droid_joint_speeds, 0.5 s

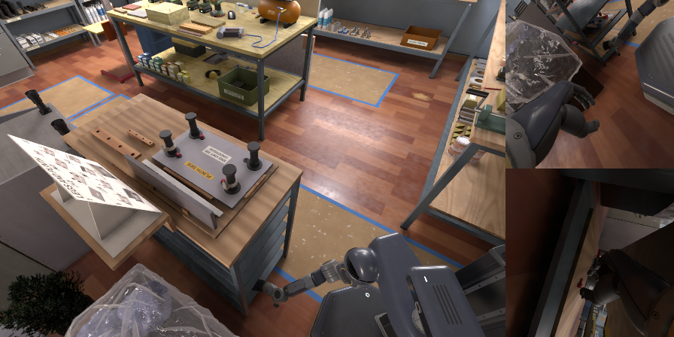R joints 80 19 -93 56 -67 -43 43, 455 -469 85, 1 -86 -51, 100 2 -1, 17, tips 15 25 124, 15 69 125, 6 44 74, -10 40 66, -21 39 60. L joints 95 97 -83 115 125 -67 -47, 348 272 476, 0 0 -100, -45 89 0, 30, tips 15 -24 124, 24 -69 126, 6 -69 125, -10 -40 66, -21 -39 59. Torso joints 15. Base. Camera 514 22 1605, -13 -65 -75, -97 24 -4

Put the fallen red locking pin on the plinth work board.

[-0.01, 0.00, 0.00, -0.01, 0.00, 0.00, 0.00, 0.82, 0.000, 0.000, 0.000, 0.000, 0.000, 0.000, 0.000, 0.000, 0.000, 0.000, 0.000, 0.000, 0.000, 0.000, 0.000, 0.00, 0.00, 0.00, 0.00, 0.00, 0.00, 0.00, 0.69, 0.000, 0.000, 0.000, 0.000, 0.000, 0.000, 0.000, 0.000, 0.000, 0.000, 0.000, 0.000, 0.000, 0.000, 0.000, 0.000, 0.037, -0.031, 0.000]
